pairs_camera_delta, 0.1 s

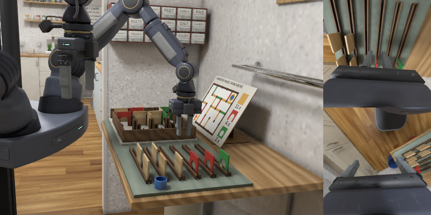R -198 -45 783, -4 97 22, 22 -21 95, 110. L 80 90 1193, -5 97 23, 96 -2 27, 27. Base. Camera 1265, 4 -97 -22

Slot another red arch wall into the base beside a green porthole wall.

R: position x=+0 y=+0 z=+0 | L: position x=+18 y=+15 z=-49 rotation rx=-0.1 ry=+0.0 rz=-0.2 | base forward=+0 left=+0 turn_left=+0.0
